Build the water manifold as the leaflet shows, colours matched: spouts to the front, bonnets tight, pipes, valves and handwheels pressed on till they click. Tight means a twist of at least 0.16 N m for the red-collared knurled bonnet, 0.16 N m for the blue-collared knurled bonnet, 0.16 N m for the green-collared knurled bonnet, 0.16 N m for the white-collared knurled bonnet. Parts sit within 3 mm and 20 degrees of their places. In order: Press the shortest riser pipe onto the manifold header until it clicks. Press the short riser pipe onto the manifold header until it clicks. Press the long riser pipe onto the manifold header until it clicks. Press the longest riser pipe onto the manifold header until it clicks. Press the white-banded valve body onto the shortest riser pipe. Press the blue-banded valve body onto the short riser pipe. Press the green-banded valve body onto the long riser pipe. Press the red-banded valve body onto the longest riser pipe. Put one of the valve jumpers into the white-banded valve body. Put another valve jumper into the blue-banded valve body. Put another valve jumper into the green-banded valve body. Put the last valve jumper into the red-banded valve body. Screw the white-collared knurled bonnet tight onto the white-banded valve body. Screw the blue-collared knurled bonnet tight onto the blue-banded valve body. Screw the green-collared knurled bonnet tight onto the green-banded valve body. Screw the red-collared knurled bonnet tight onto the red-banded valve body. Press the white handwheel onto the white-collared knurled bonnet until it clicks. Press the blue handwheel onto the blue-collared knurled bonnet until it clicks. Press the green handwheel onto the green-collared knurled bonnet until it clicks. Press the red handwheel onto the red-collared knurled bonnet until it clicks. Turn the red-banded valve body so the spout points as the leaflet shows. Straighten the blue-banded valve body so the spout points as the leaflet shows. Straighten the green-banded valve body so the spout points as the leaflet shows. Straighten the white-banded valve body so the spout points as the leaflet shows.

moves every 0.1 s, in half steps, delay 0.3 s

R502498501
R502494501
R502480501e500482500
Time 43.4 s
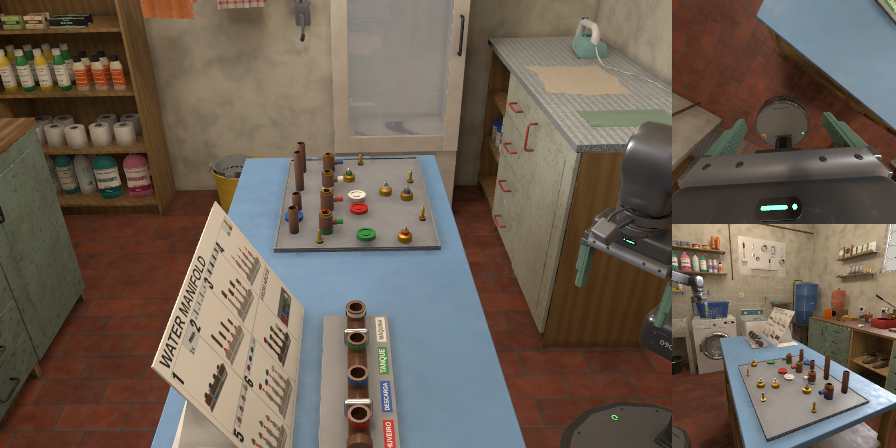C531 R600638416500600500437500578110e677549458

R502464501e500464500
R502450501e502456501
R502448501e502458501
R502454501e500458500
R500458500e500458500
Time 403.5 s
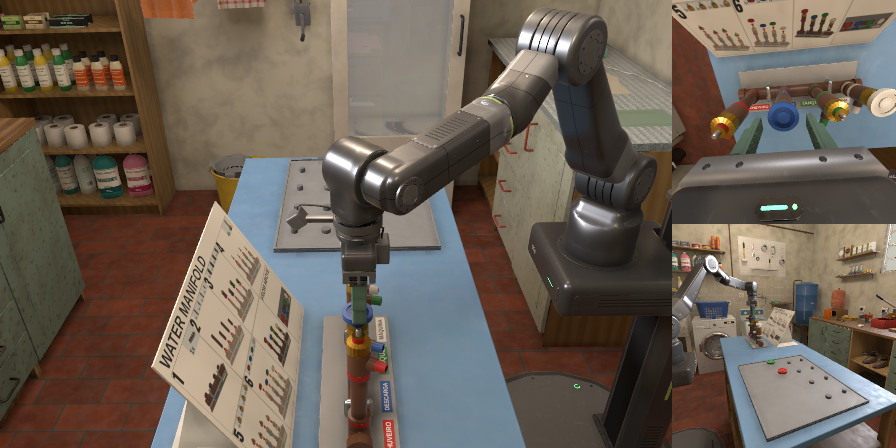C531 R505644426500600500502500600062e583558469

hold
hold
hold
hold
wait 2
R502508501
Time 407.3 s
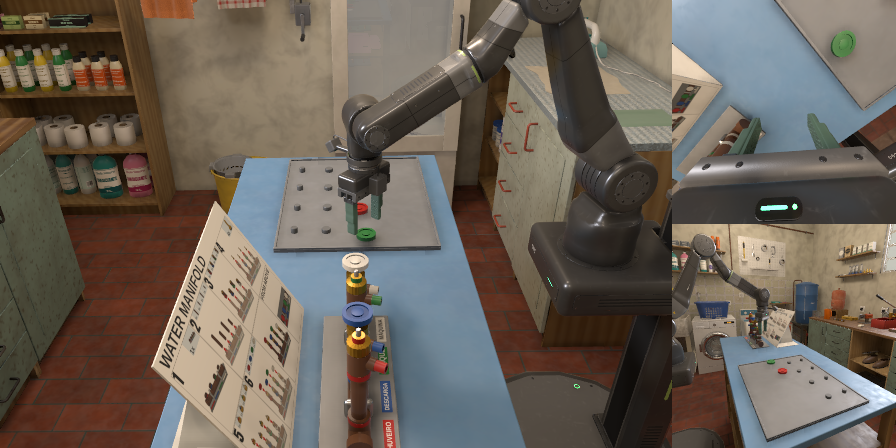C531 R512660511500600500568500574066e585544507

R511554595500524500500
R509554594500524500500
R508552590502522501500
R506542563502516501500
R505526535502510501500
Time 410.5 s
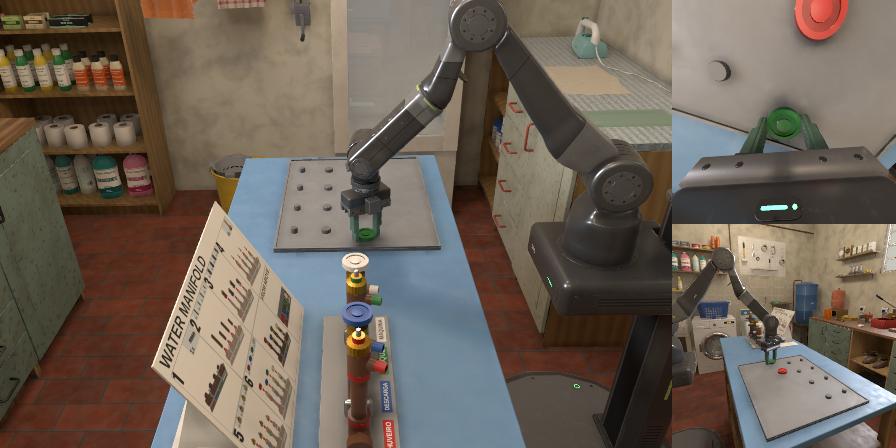C531 R514693551500600500590500544047e564560527

hold
hold
hold
R503488499
R502474496500498500500
R501454487500492500500
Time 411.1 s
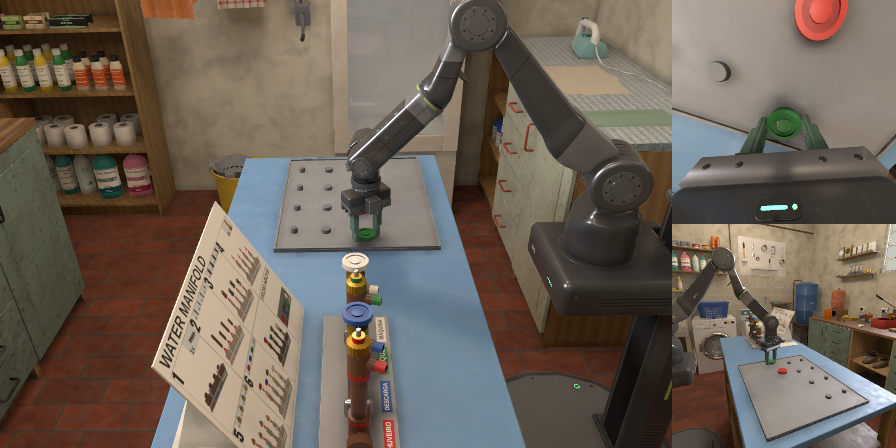C531 R514693551500600500590500544047e564560527

R497440475500484500500
R493438448500478500500
R491444423500476500500
R490446409500474500500
R488448409500474500500
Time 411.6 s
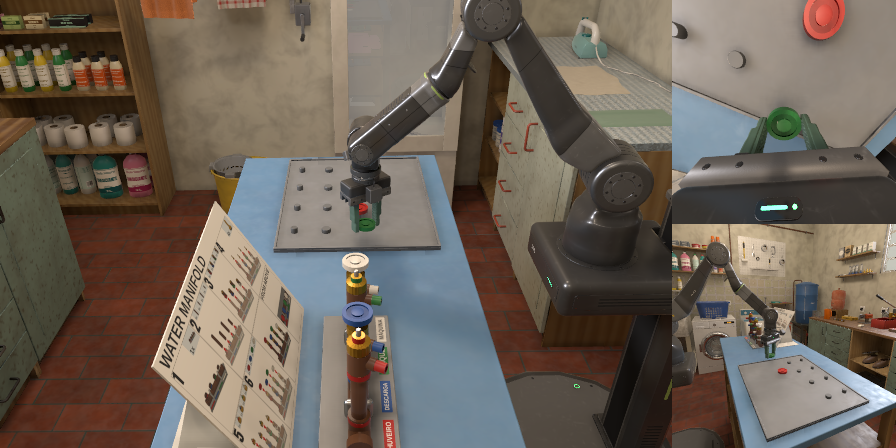C531 R514683547500600500586500551047e569555525

R488448409500474500500
R490448409498474499500
R489448411498474499500
R489446411500474500500
R490448409500472500500
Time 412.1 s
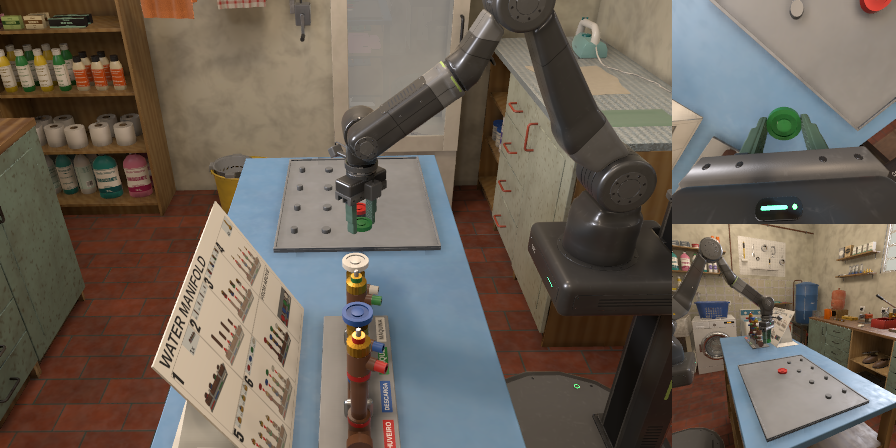C531 R510669523500600501571500570047e578549513

R490448409498472499500
R487448410498474499500
R487448410500474500500
R489448411500474500500
R489448411497474501500
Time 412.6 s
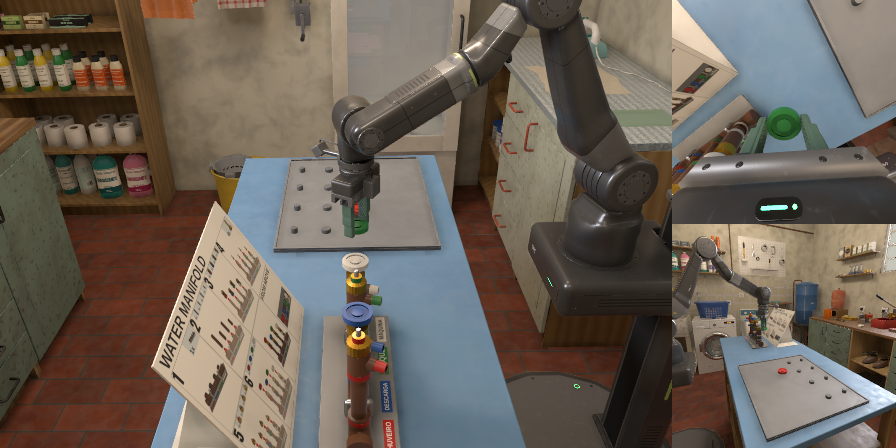C531 R507655499500600500551500586047e584545503

R489448411497474501500
R489448411500474500500
R490448409500474500500
R488452409498474499500
R489470407498474499500
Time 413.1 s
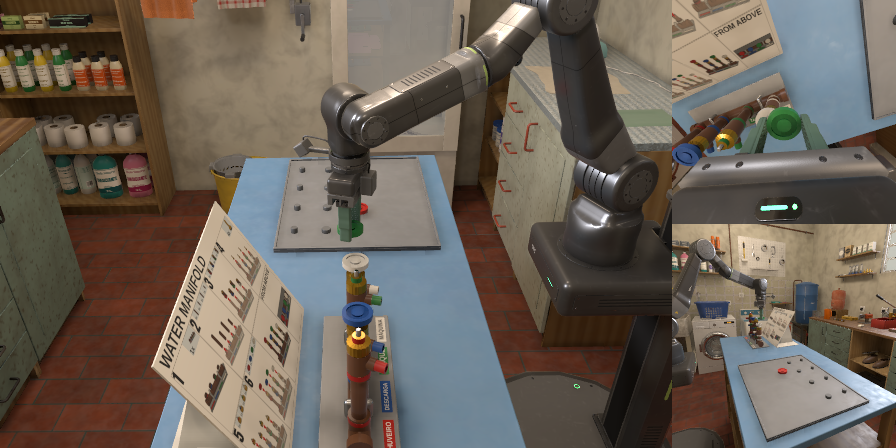C531 R503642477500600500531500595047e586546494

R489490411500474500500
R493506434500480500500
R496512464497488501500
R498508488
hold
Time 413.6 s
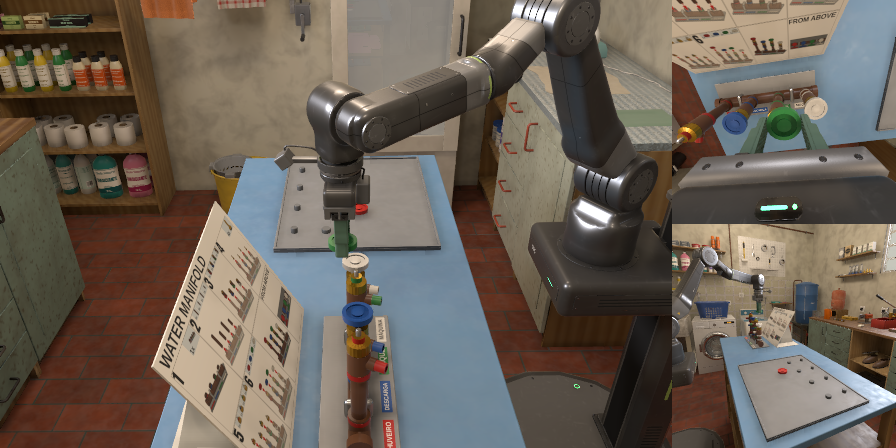C531 R500633449501600501505499600047e584551483

R504498502
hold
hold
R501498503
R500498504
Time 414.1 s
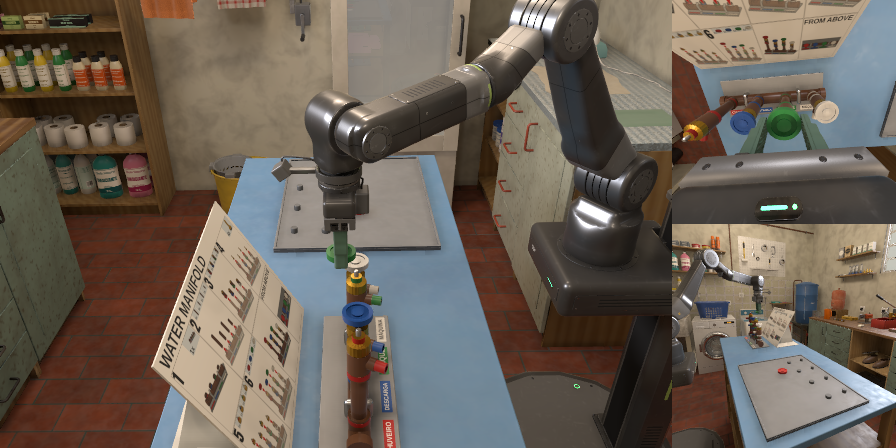C531 R499635446500600500501500600047e582553480

R501498507
hold
hold
hold
R526506500
R548516500
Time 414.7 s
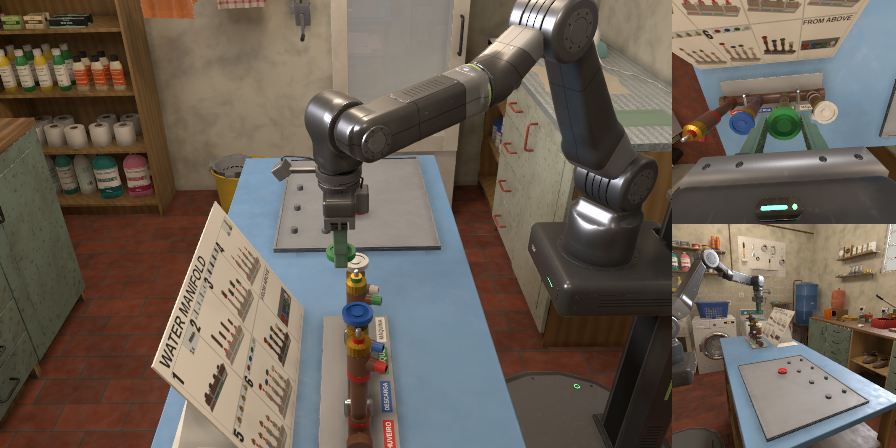C531 R499635447500600500501500600047e582553480

R538518503
R514520502
R501522503
R501520503
R504518502
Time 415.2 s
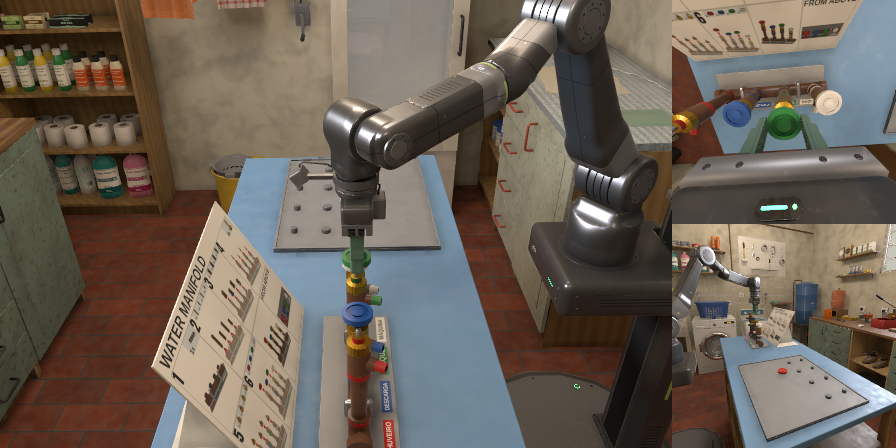C531 R505638447500600500501500600047e586550481

R504516502
R501510503
hold
R502502501500500500500
hold
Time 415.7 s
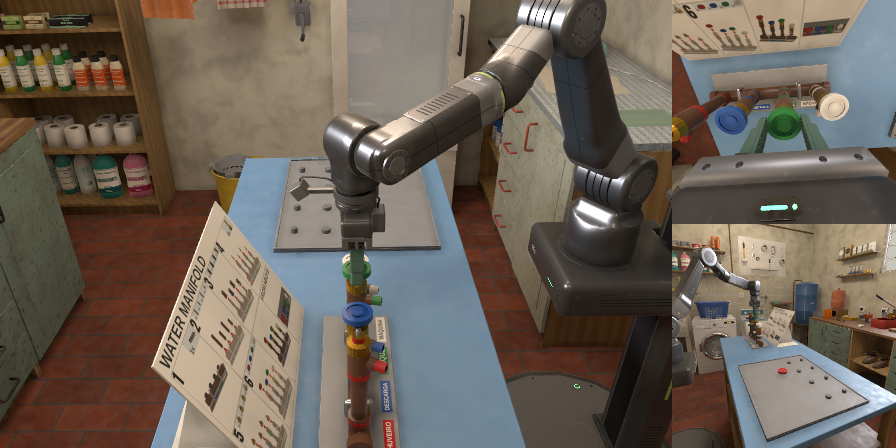C531 R505644447500600500501500600047e585551480

R504502502500500500515
hold
hold
hold
R501500503
hold
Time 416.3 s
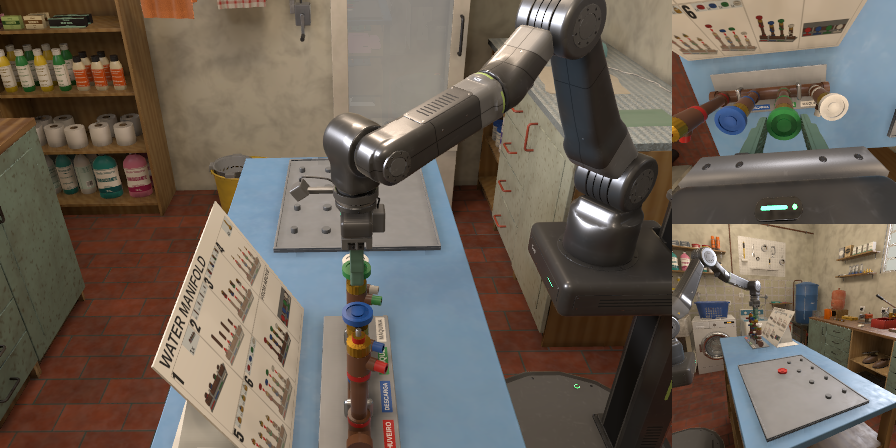C531 R505644447500600500501500600047e585551480

R501494503
R504476502
R504460502
R504466502
R501482503
hold
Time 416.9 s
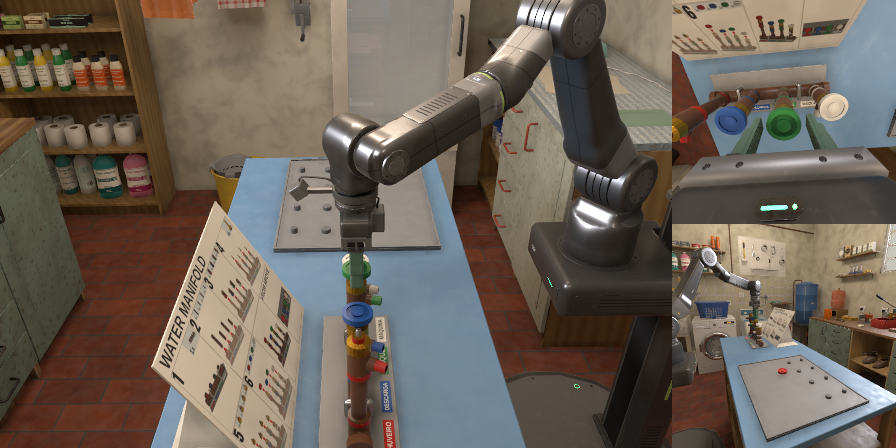C531 R505643447500600500501500600062e585551480

hold
R504498502500500500468
hold
hold
R501498503
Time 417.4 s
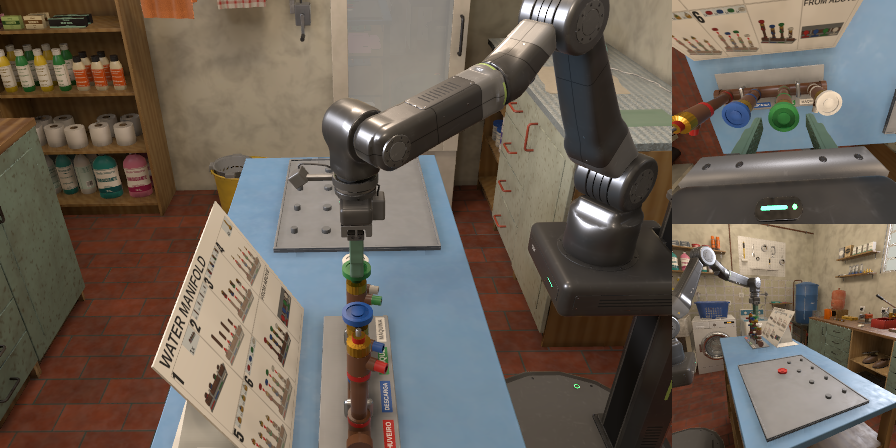C531 R505638447500600500501500600062e586550481

hold
hold
hold
R502508501
R502518501
R503520503
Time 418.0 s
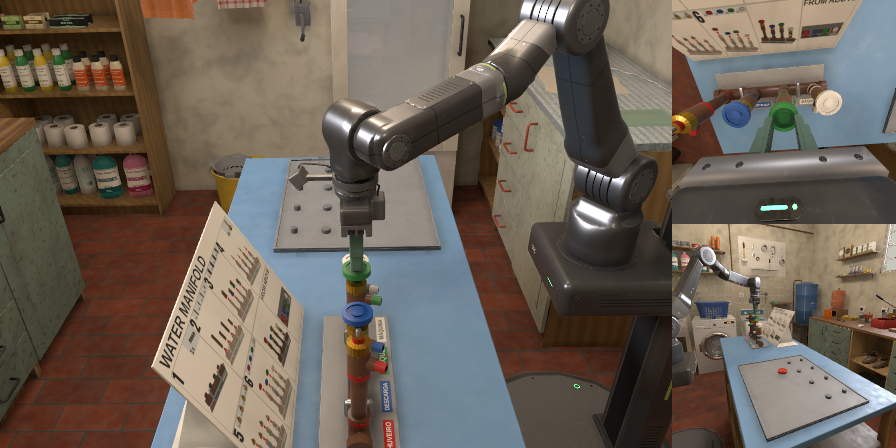C531 R505638447500600500501500600030e586550481

R503518503
R503524503
R503530503
R502530501
hold
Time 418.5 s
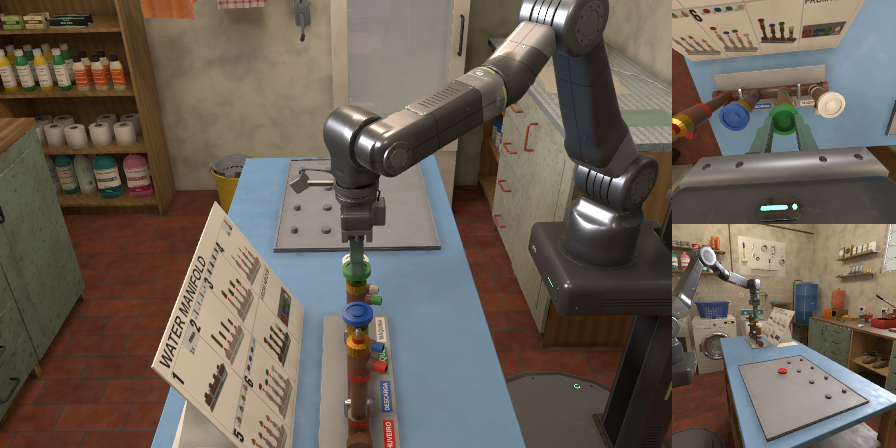C531 R505641447500600500501500600030e586550480

hold
hold
R503506503
R502480505501500498536
R502454516
R503440534
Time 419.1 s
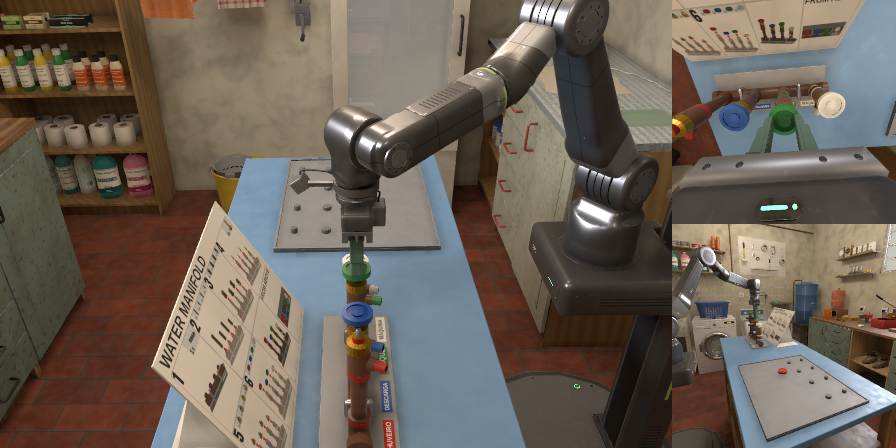C531 R505641447499600500501500600030e585551480

R507462566
R508490592
R505516604
R505532604
R506540602
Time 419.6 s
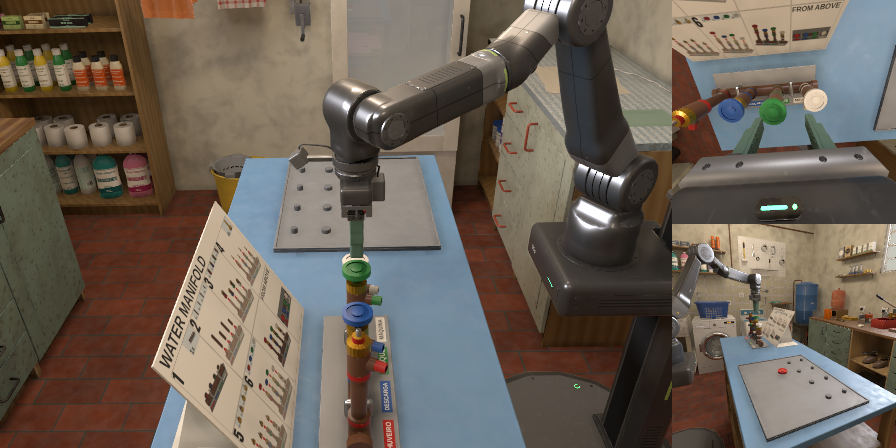C531 R506632454500600500501500600066e589547485

R508540601
R508540601
R506540600
R506540600
R506540600
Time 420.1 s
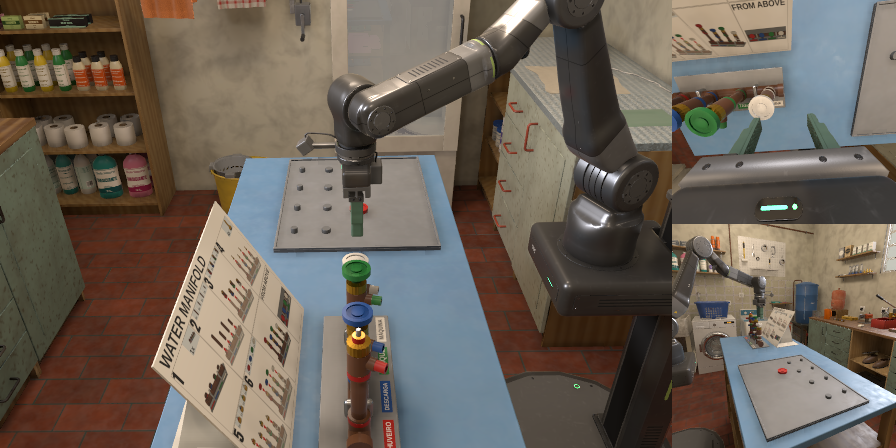C531 R506639479500600500501500600066e590543497

R506540600
R506540600
R506542600
R506542600
R506540600
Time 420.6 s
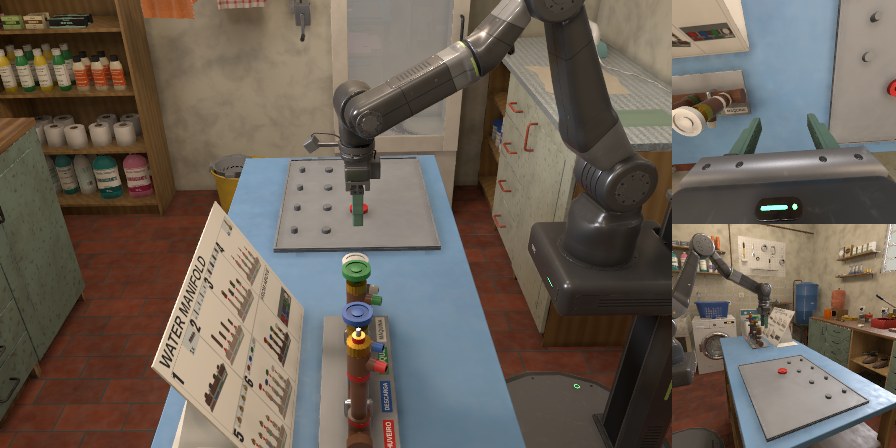C531 R508652508500600500501500600066e586544506

R506540600
R505540599
R506540600
R505540599
R507540598
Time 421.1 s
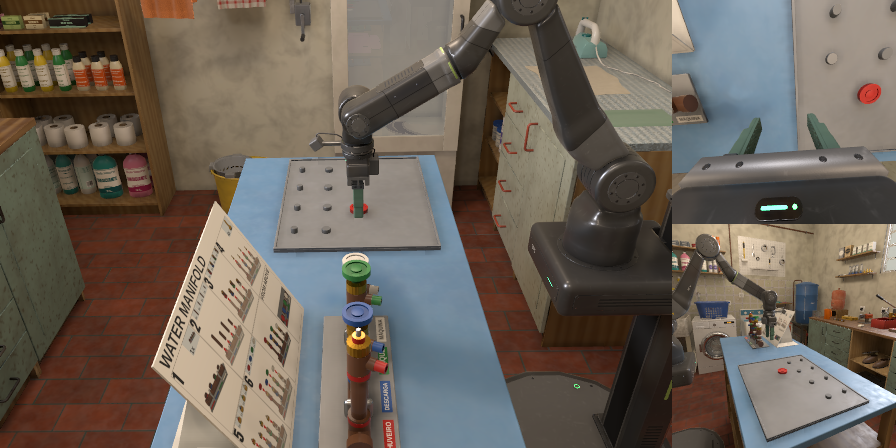C531 R509663535500600500501500600066e580547518

R507540598
R505540597
R505542597
R505540593
R505532567
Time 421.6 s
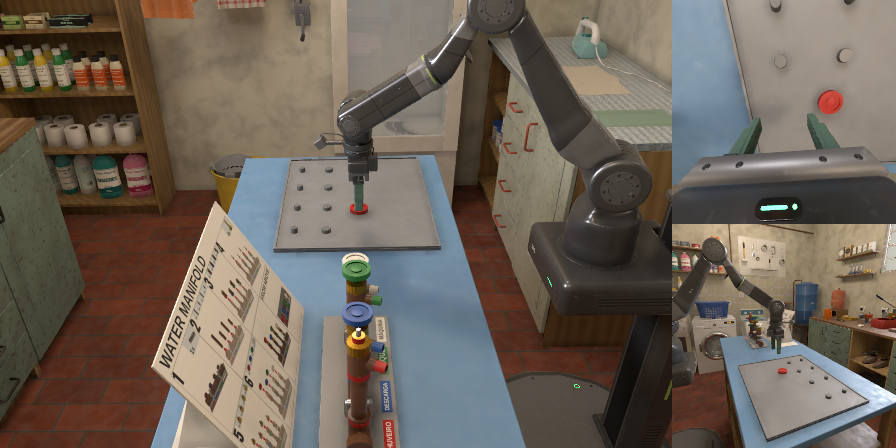C531 R510675562500600500501500600066e572554532

R503522536
R504510512
hold
hold
hold
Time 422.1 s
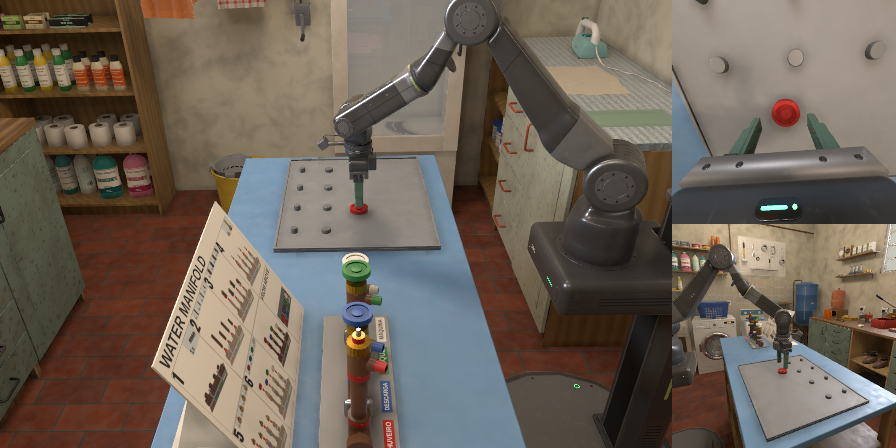C531 R511684583500600499501501600066e567562544

R501500498
R501502498
R502518496
R502534496
R502538496
R503530499
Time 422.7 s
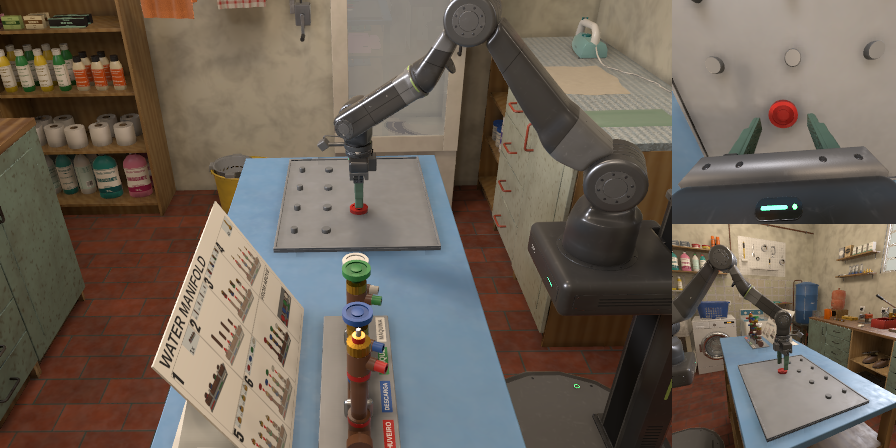C531 R511685583500600500501500600066e566563544

R503518499
hold
hold
R502498496500500500460
R501498498500500500460
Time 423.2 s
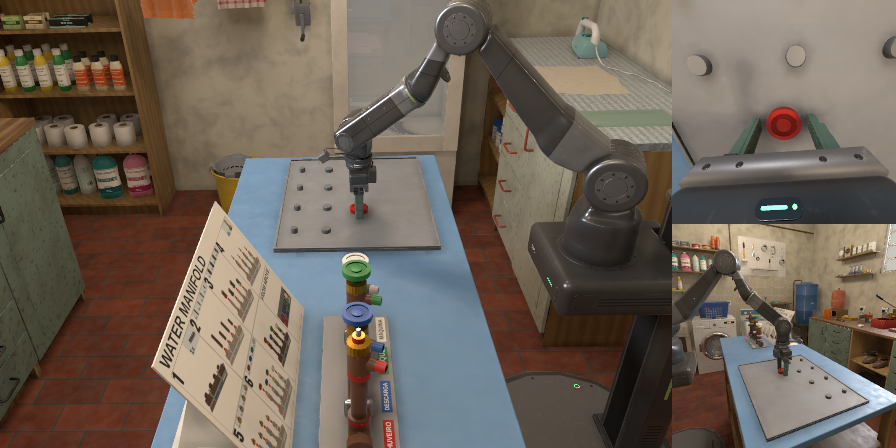C531 R511693583500600500501500600066e563567546

R503498499500500500460
R503498499500500500460
R503498499500500500490
R501498498500500500490
R501498498500500500490
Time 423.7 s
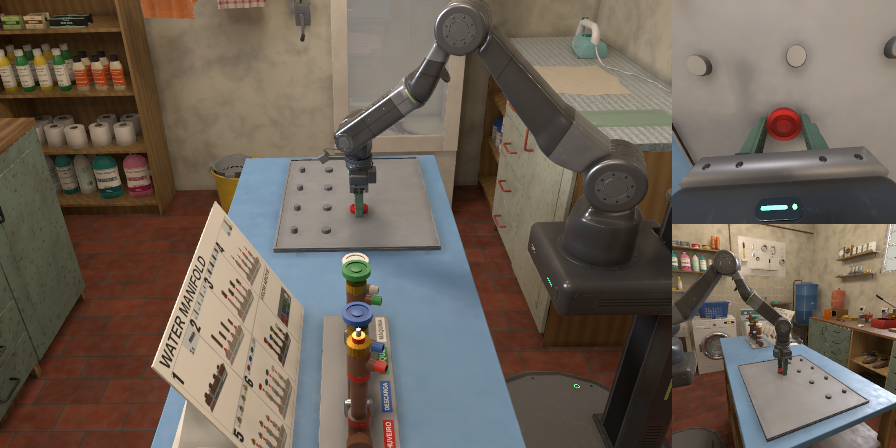C531 R511694583500600500501500600047e563567546

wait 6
R504498495
hold
R502498496
hold
hold
R503486499
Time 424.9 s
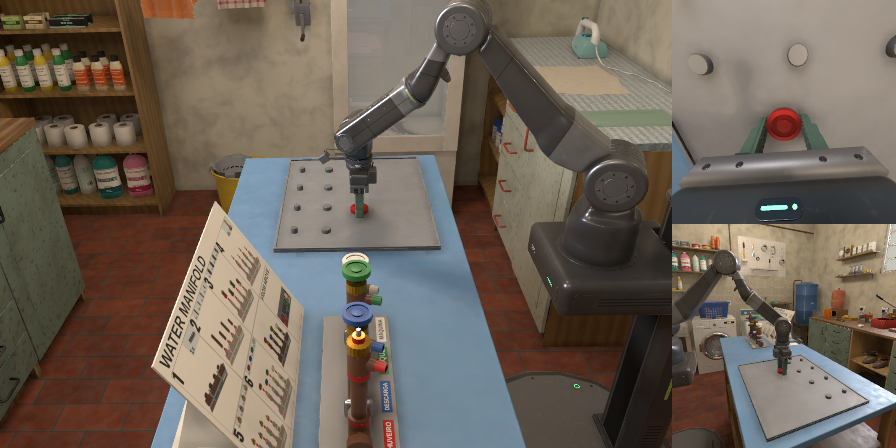C531 R511694582500600500501500600047e563567545

R502472496
R502454486
R500444470
R498444441
R496452414
R495456401
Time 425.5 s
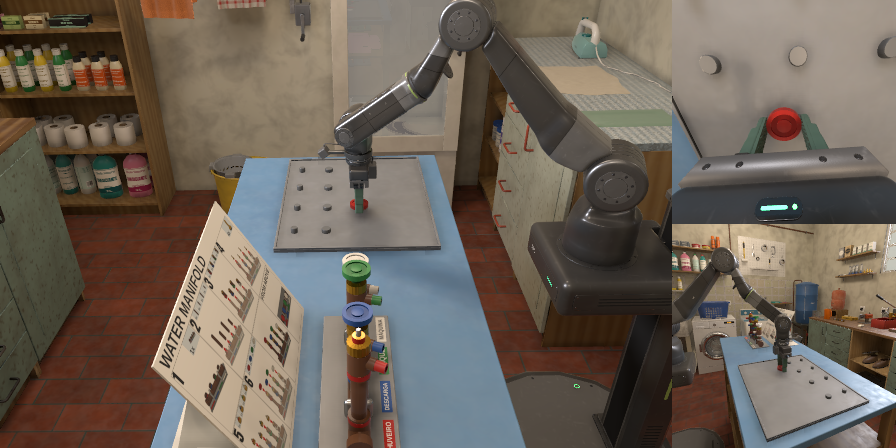C531 R511690582500600500501500600047e565564544

R494458400
R493458402
R495458403
R495458401
R495458401
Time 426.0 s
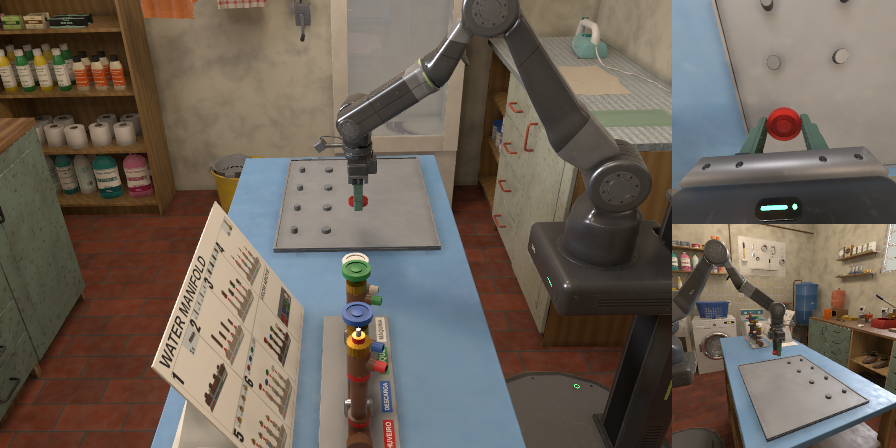C531 R510675560500600500501500600047e572554530

R495460403
R495460403
R493458402
R495458403
R495458403
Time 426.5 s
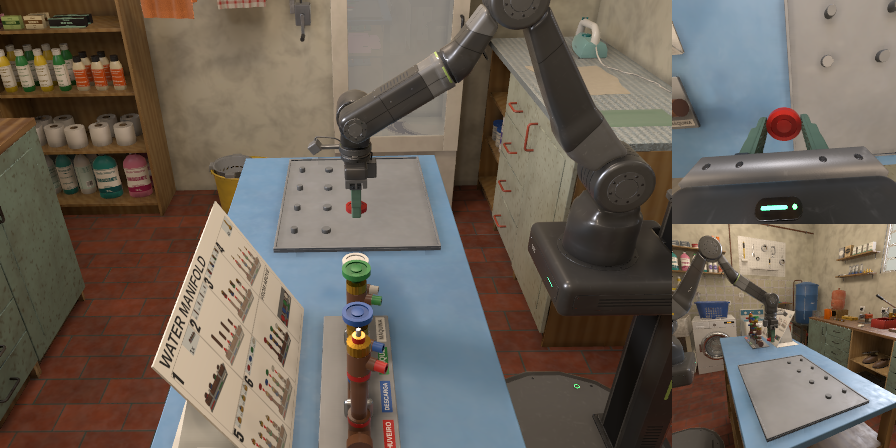C531 R508665533501600500501500600047e578548517

R495458403
R495460403
R495460403
R497458403
R497458403
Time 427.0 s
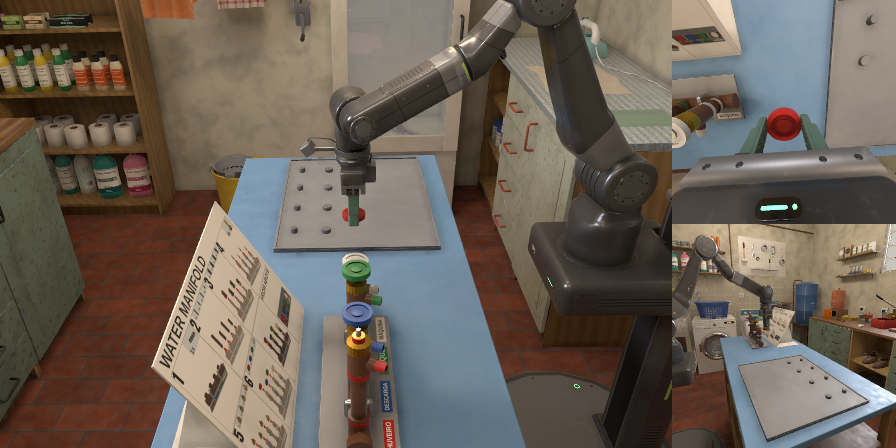C531 R506653507500600500501500600047e584545505

R495458403
R495460403
R495460403
R495462403
R495466403
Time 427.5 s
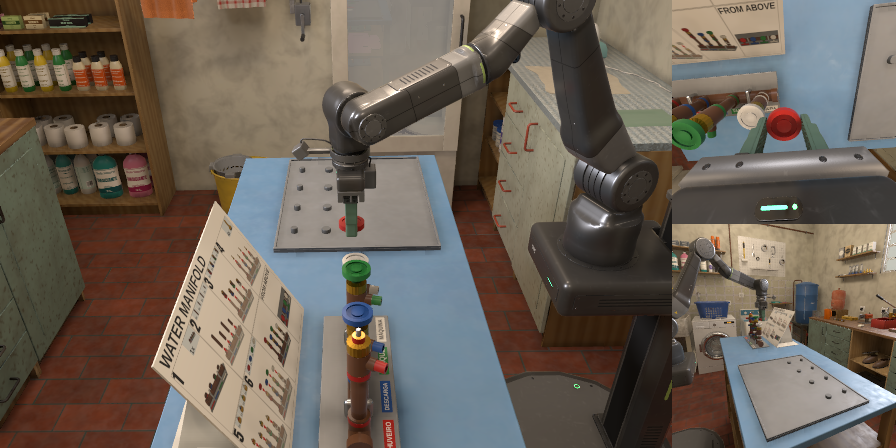C531 R504643480501600500501500600047e587545495

R494472400
R494476398
R494478398
R494478398
R494478400
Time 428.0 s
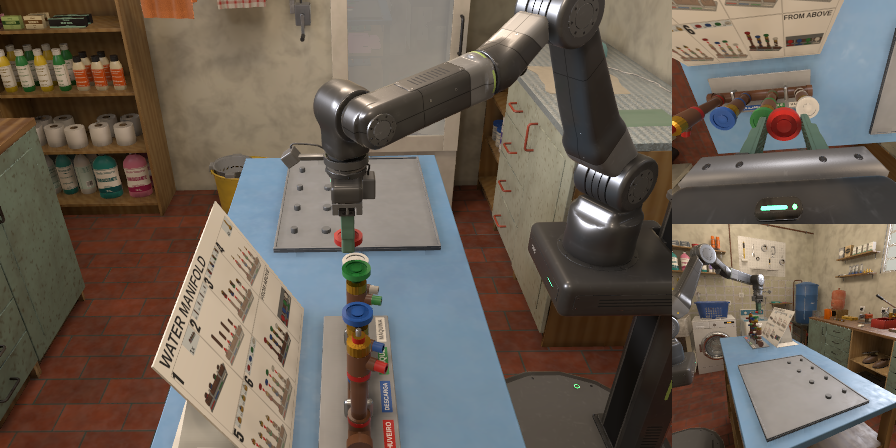C531 R502633453501600500501500600047e585549484

R495478401
R496480399
R494492398
R494506404
R498514432
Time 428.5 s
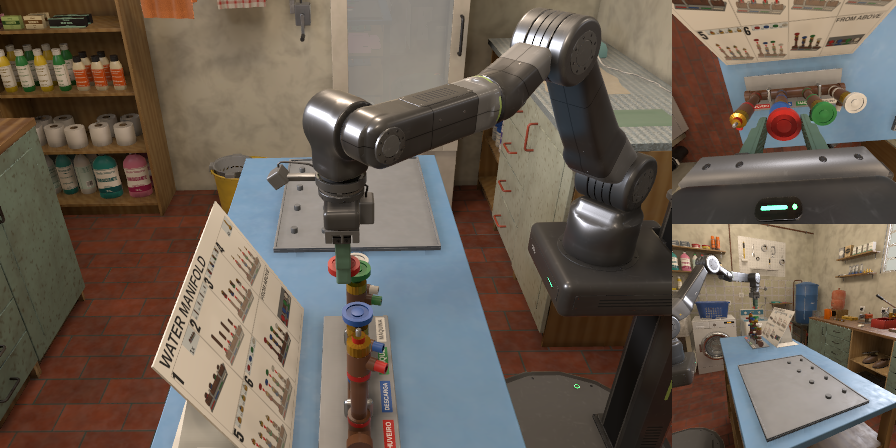C531 R500628425501600500501500600047e581560469

R500514463
R500506489
hold
hold
hold
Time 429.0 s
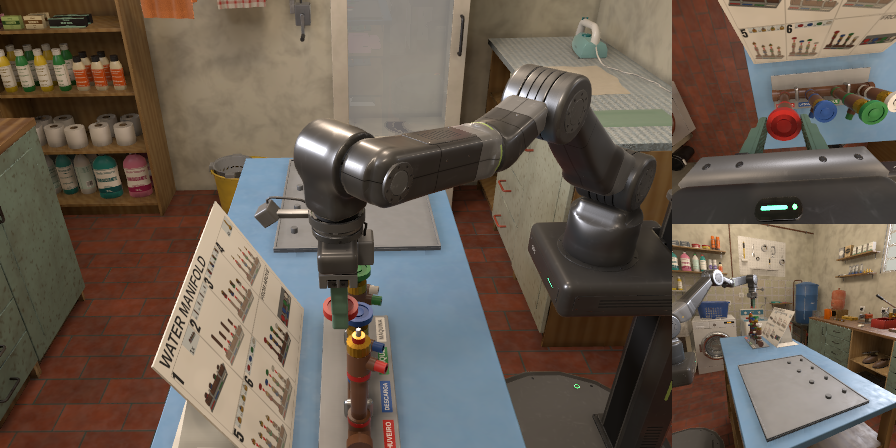C531 R498629404501600500501500600047e575575455

hold
R503500503
R502498505
R502498505
hold
hold
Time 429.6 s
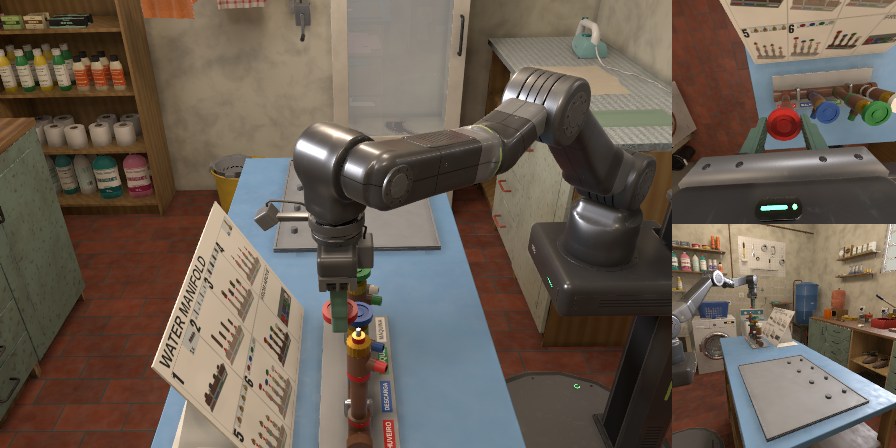C531 R498630403501600500501500600047e575576455

hold
R528504505
R547514506
R539516505
R516518504
R501520503
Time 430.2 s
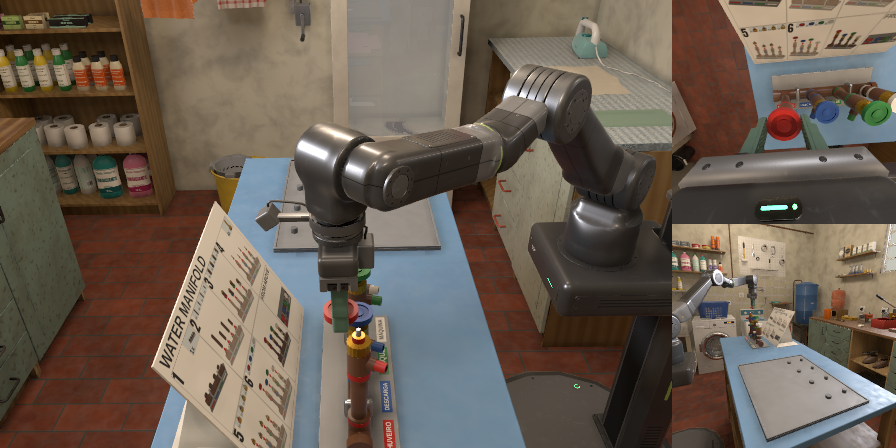C531 R498630404501600500501500600047e577573456

R501520503
R503520503
R504516502
R502508501
R501502503
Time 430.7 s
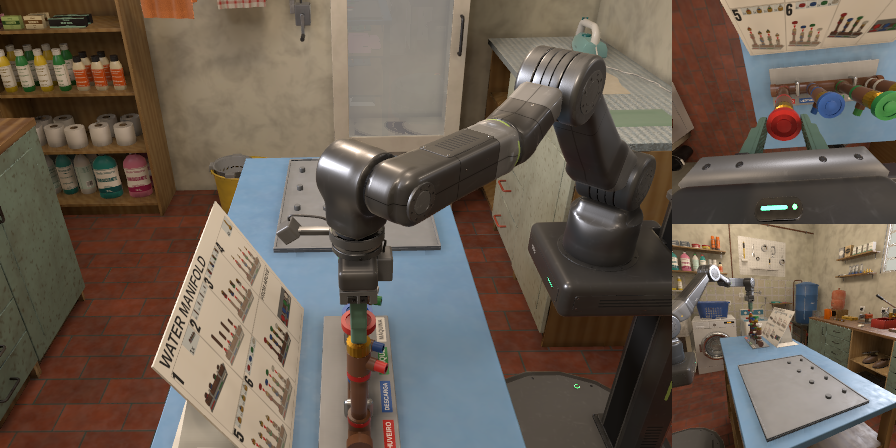C531 R504636404501600500501500600047e580569457

hold
hold
R504502502500500500515
hold
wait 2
R501492503
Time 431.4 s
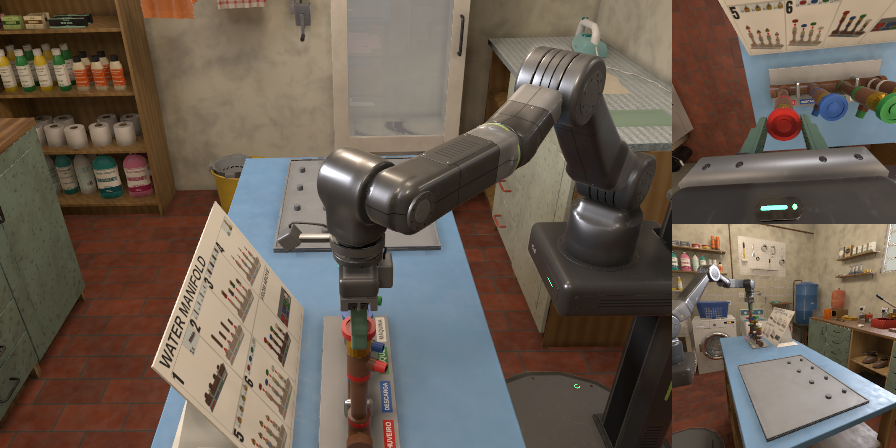C531 R504638404500600500501500600047e580569457

R503474503
R505458504
R504466502
R502484501
R501496503
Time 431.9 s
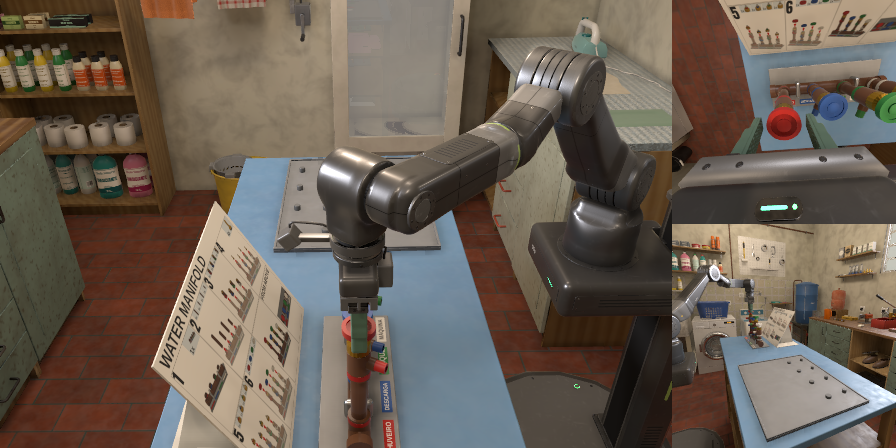C531 R504638404500600500501500600062e580569457

hold
R503496503500500500468
hold
hold
hold
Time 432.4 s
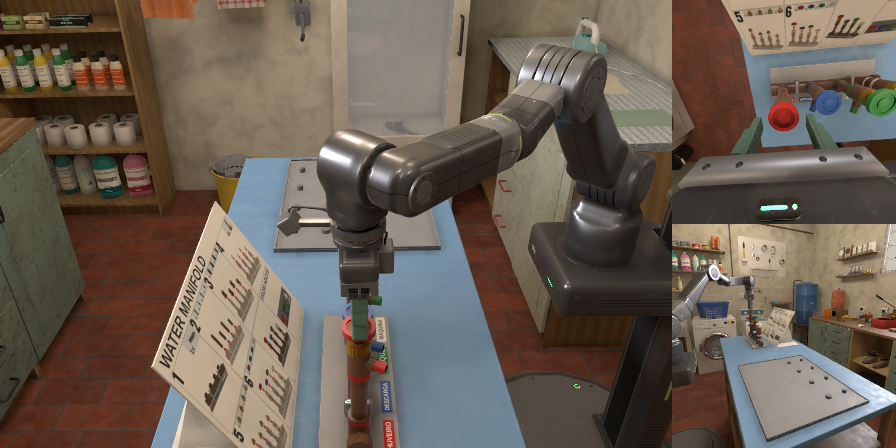C531 R505632404500600500501500600062e581568457

hold
hold
R502500501
R502508501
R503516503
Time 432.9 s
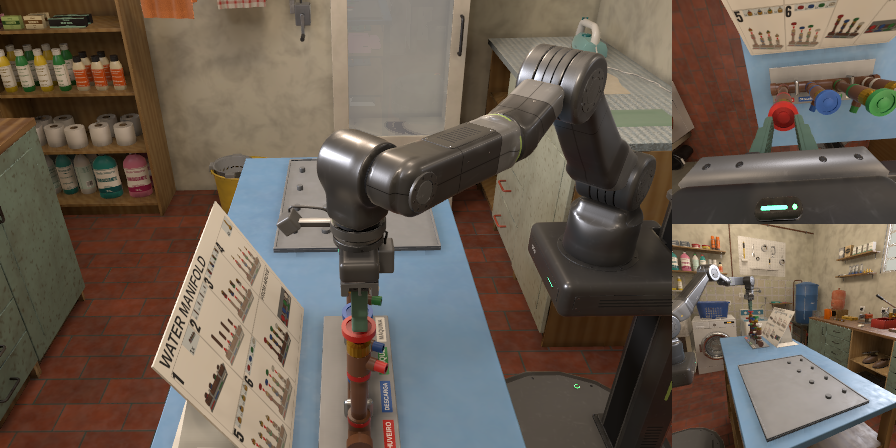C531 R505632404501600500501500600030e581568457

R503520503
R503518503
R502524501
R502530501
R502532501
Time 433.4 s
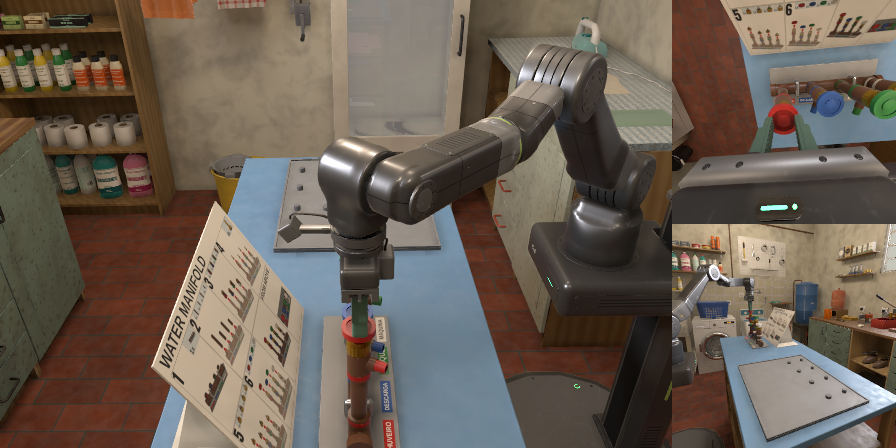C531 R505635404500600500501500600030e581568457

hold
hold
R502506501501500498500
R502484501500500500520
R504470500501502509500
R513464501501506520500
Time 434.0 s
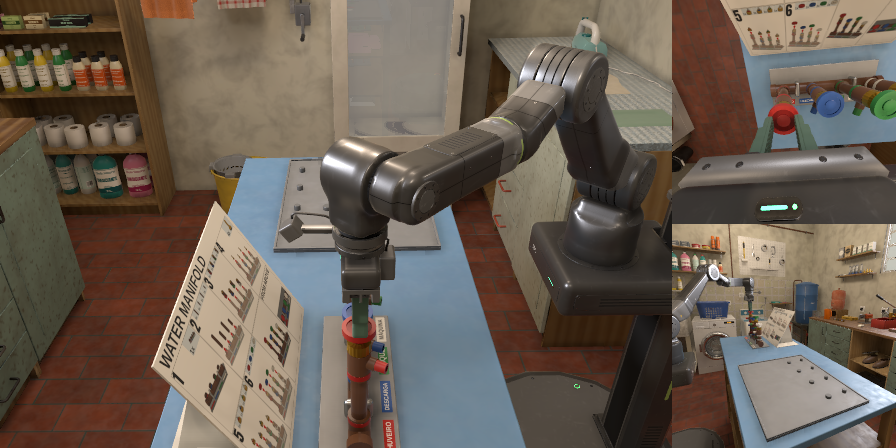C531 R505635404499600500501500600030e581568457

R522476498501508529500
R528486496502510531500
R529494493502510533500
R531498493502508533500
R533502494503508534500
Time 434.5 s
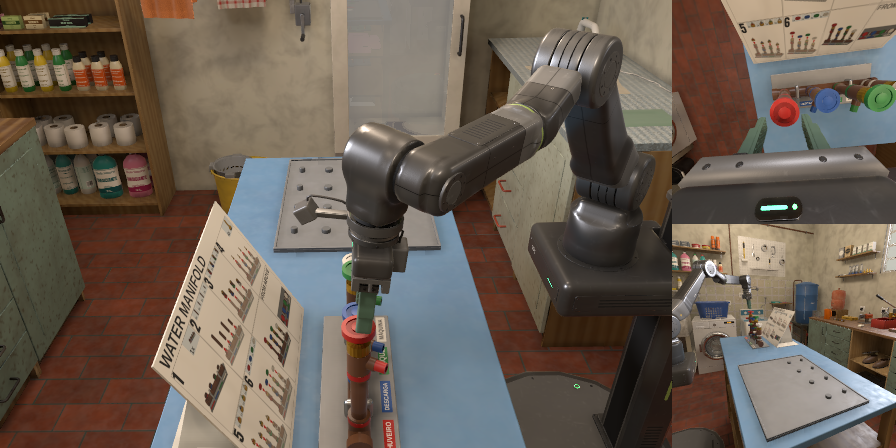C531 R507630404487599501505500600050e587562459

R533502494503510534500
R531504493504510532500
R530506495506508533500
R525514497506508533500
R520520498506508533500
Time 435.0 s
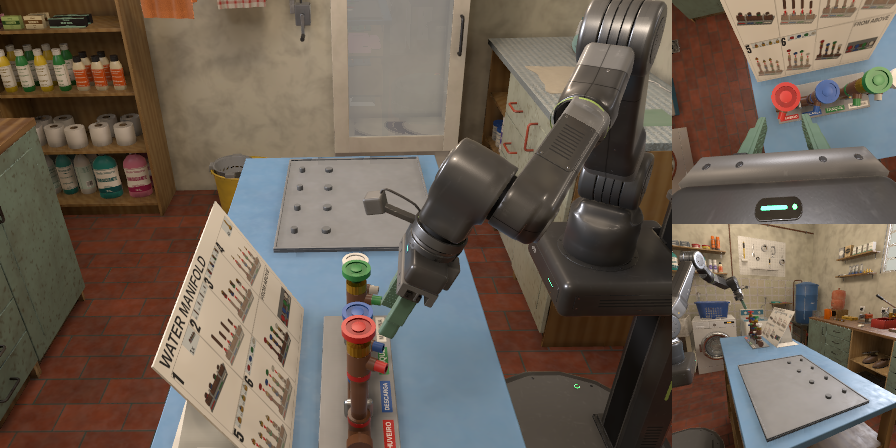C531 R514630402461592505513500599050e601552461

R511526500506510533500
R504530502507508531500
R498524504505506524500
R500512504503504514500
R500504504
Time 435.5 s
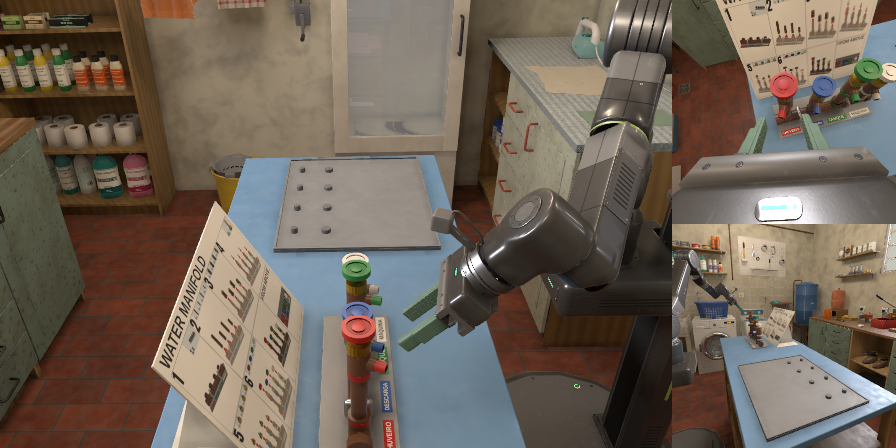C531 R520635400434573515522500598050e608552458

hold
hold
hold
hold
R484514507
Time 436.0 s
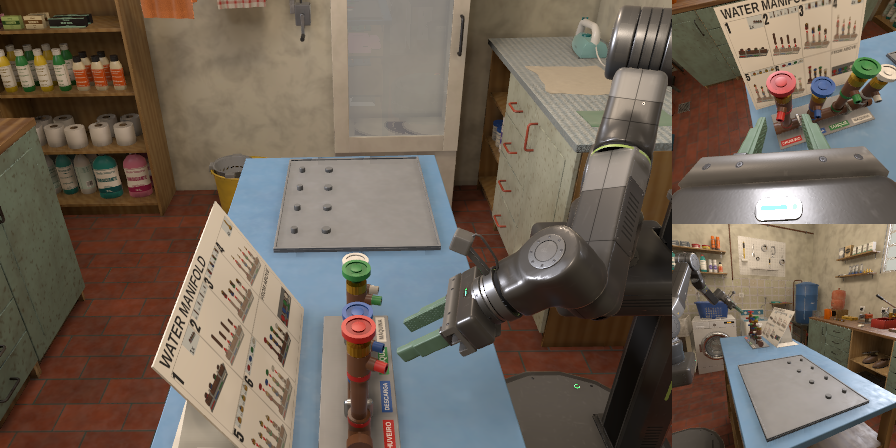C531 R520638400426565519525500597050e607555454

R465530512
R453542515
R449544514
R453540513
R460534514
R472524510
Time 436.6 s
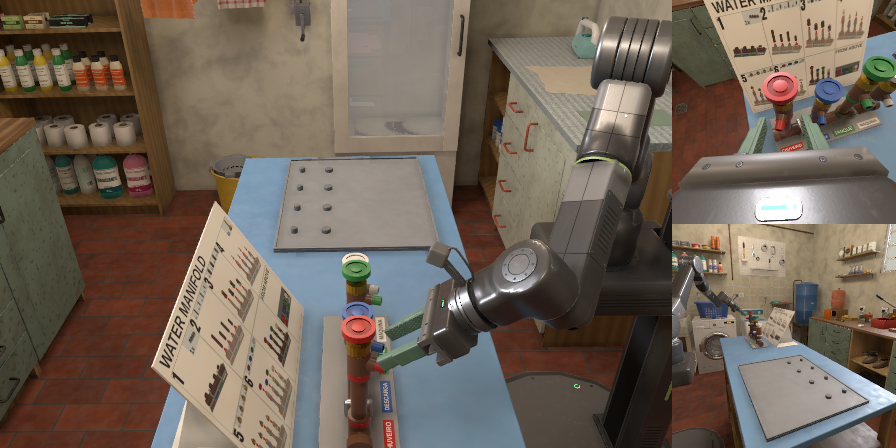C531 R512645402426565519525500597050e603558453

R482516508499500502500
R491506505
R498500504
hold
R502498501500500500460
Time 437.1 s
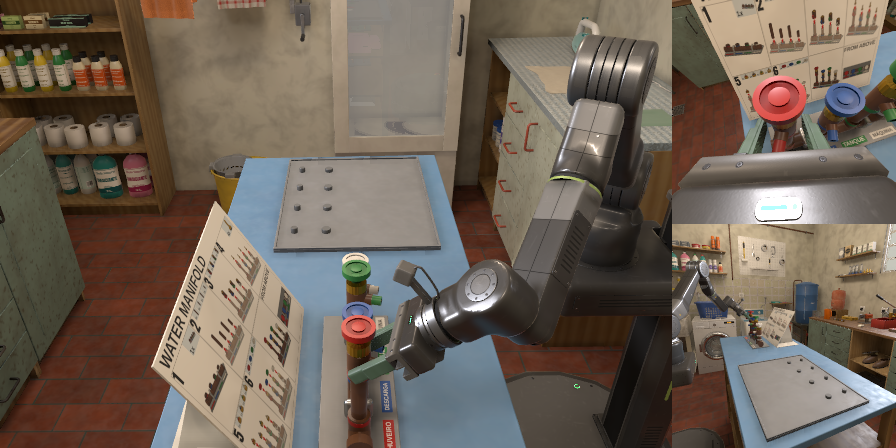C531 R503653405426565519525500597050e595563451

R502498501500500500460
R501498503500500500460
R503498503
hold
R502498501500500500465
hold
